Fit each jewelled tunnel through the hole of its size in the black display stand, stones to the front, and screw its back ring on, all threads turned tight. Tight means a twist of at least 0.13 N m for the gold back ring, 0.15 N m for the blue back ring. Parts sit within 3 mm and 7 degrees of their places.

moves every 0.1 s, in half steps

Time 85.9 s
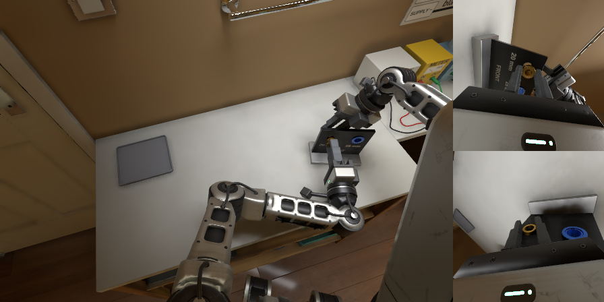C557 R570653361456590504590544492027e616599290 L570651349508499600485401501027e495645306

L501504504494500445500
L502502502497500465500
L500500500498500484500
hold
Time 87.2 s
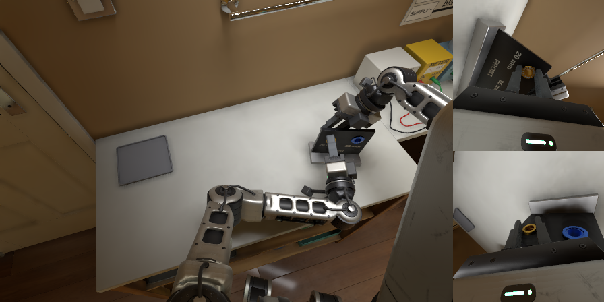C557 R570653361456590504589544493027e616599290 L571651354509500600463407503027e494647305

L501500510
L501500508
hold
hold
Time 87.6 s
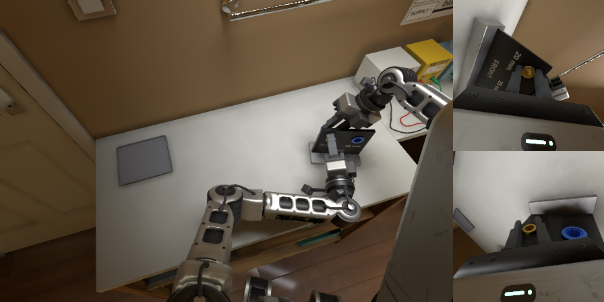C557 R570653361456590504590544493027e616599290 L571651354509500600463407503027e494647305

L500500502503500547500
L500500502508500594500e508460527
L502502502510500611500
L502502502510500613500
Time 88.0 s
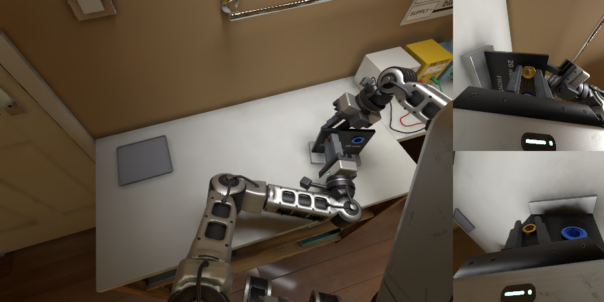C557 R570653361456590504589544492027e616599290 L571651354509500600526404498027e495641309

L500500502510500613500e515448524
L500502502510500613500
L500502502509500615500
L502502502509500615500e522444517
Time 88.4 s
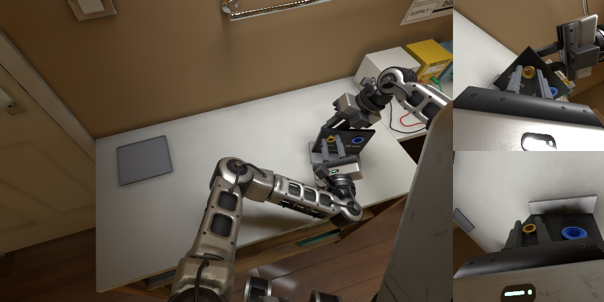C557 R570653361456590504589544492027e616599290 L571651354508500600589456492027e498630313

L502500502510502613500
L500500502510502613500
L500502500509500615500
L502502500511500615500e534442503
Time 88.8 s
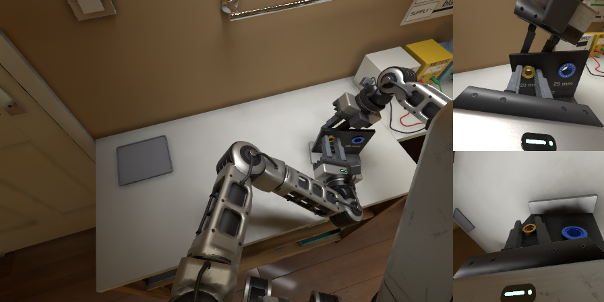C557 R570653361456590504590544492027e616599290 L571651354508500600592538492027e504619316

L502502502510502613500
L500500500510502613500
L500502500509502615500
L502502500509500615500
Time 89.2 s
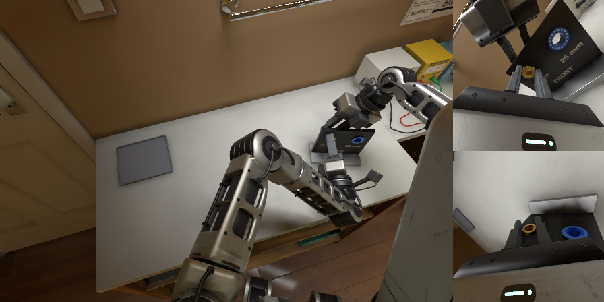C557 R570653361456590504589544492027e616599290 L571651354509499600533595498027e511607315

L502502500508500612500e526462490
L500502500507500604500
L500502498504502565500
L501502496500502524500
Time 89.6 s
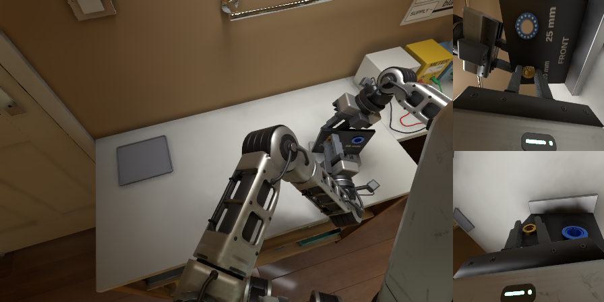C557 R570653361456590504589544492027e616599290 L571651354509500600473596503027e517600313

hold
hold
L500502498500500500500
hold
hold
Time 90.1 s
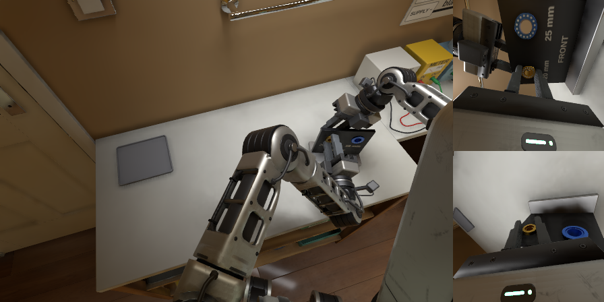C557 R570653361456590503590544493027e616599290 L571651354509500600472596503027e517600313

L500500498498500500510
L500500498498500500508
L500500498
hold
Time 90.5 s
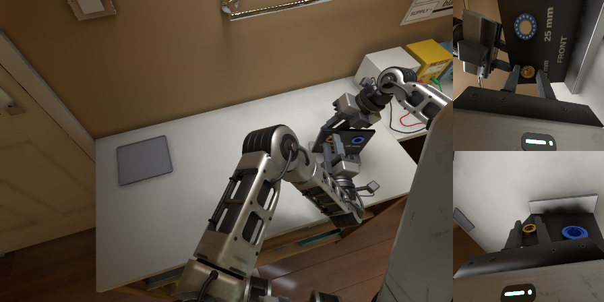C557 R570653361456590504589544493027e616599290 L571652354509500600473596502035e517600313

L500500500498500473500
L500500500495500426500
L500500502492500394500
L500500502489500383500
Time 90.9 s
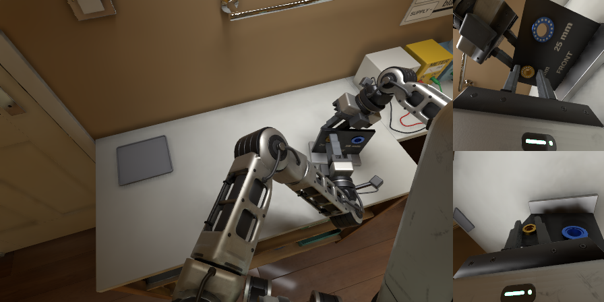C557 R570653361456590504589544493027e616599290 L571652354509500600519598498035e513606315

L500500502489500381500
L500500502491500381500
L500500500491500383500
L500500500489500383500
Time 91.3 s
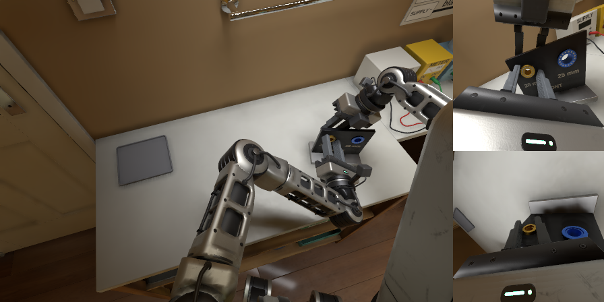C557 R570653361456590504589544493027e616599290 L571652354509500600588546492035e504618316

L500500500489500383500
L500500500491500383500e475554488
L500500500491500381500
L500500500489500381500
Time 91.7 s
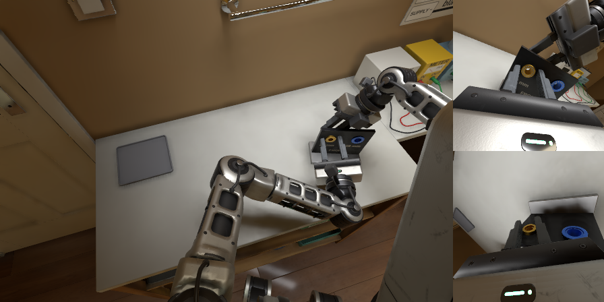C557 R570653361456590504589544493027e616599290 L571652354509500600591459492035e498631313

L498500502489500383500e481550479
L500500500491500383500
L500500500491500383500
L500500500489500381500e490546474
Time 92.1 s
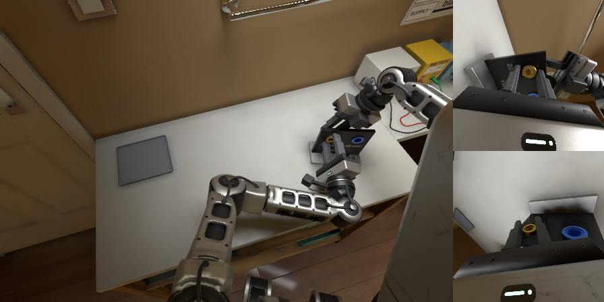C557 R570653361456590504589544493027e616599290 L571652354509500600526403498035e495643308

L500498500491500398500
L500500500493500424500
L500500500497500453500
L502500500500500476500
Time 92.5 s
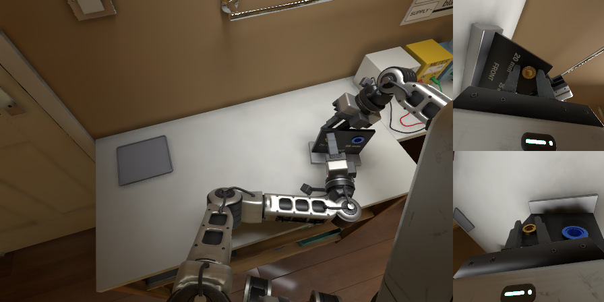C557 R570653361456590504589544493027e616599290 L571652354509500600467406503035e494649303

L500500500499500490465
hold
hold
hold
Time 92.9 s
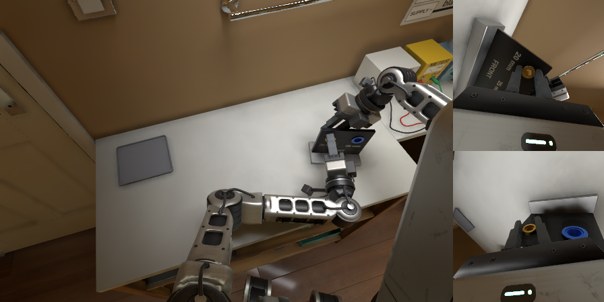C557 R570653361456590504590544493027e616599290 L571651354509500600462407503027e494650303

L502502500502500527500
L502502500506500570500e503468523
L500502500507500600500
L500502500508500610500
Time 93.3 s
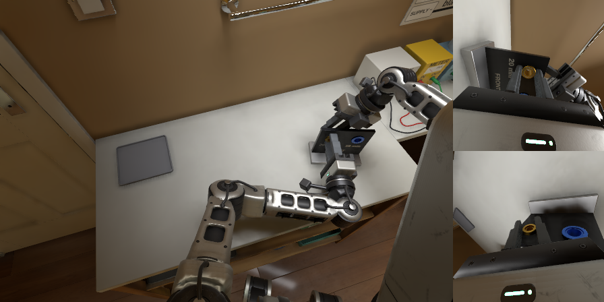C557 R570653361456590504589544492027e616599290 L571651354508500600516401498027e495644307

L502502500510502613500e508452527
L502500500510502613500
L500500500510500613500
L500500500510500613500e519448521
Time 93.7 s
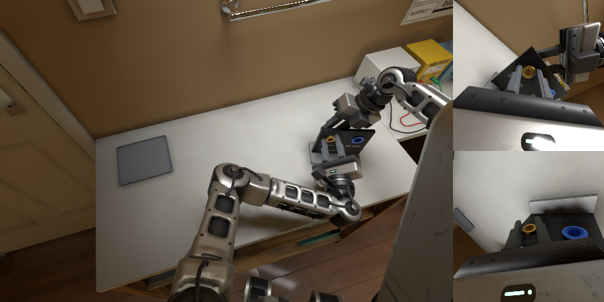C557 R570653361456590504589544493027e616599290 L571652354509500600585448492027e497634312

L502500500510500611500
L502500498510500611500
L502502498510500611500
L502502500508502610500e525442510
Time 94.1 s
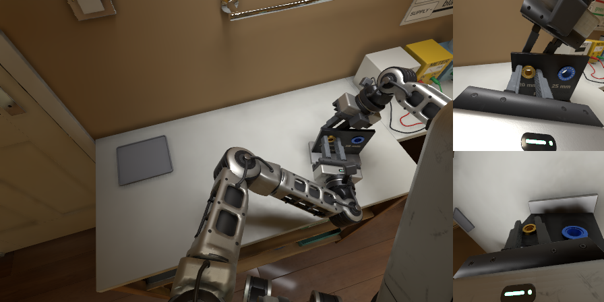C557 R570653361456590504590544492027e616599290 L571652354508499600596529492027e502623315

L502500500508502612500
L502500498510502613500
L502502498510502611500
L502502498508500610500
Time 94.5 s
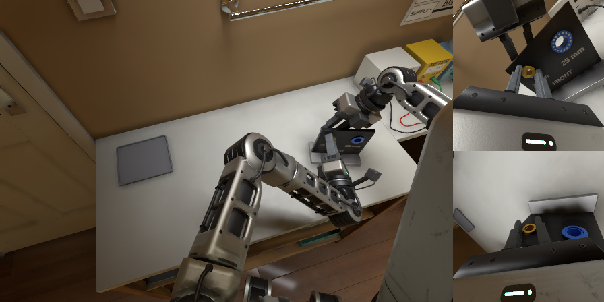C557 R570653361456590503589544492027e616599290 L570651354508499600542591497027e509611316

L502502498508500612500
L502502500508502612500
L502502500505502586500
L502502500502500541500
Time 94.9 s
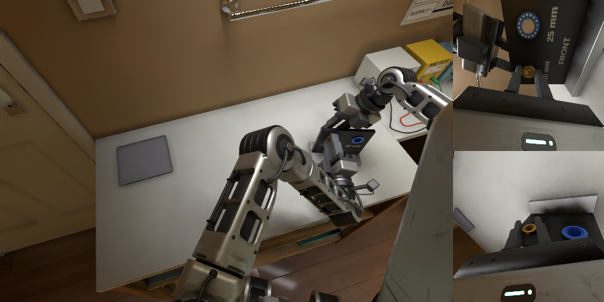C557 R570653361456590504589544493027e616599290 L571651354509499600473596503027e516601313

hold
hold
L500500500500500500500
hold
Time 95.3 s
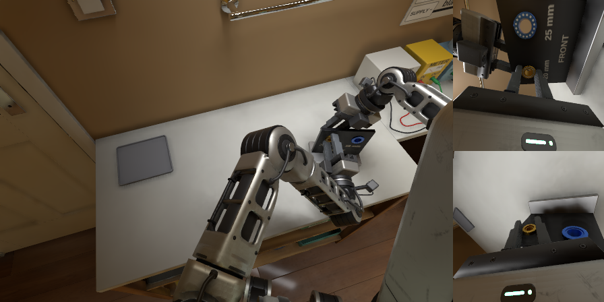C557 R570653361456590504590544493027e616599290 L570651355508499600471596503027e517601313

hold
hold
L500500500500500500500
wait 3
L500500500500500500510
L500500500500500500508
hold
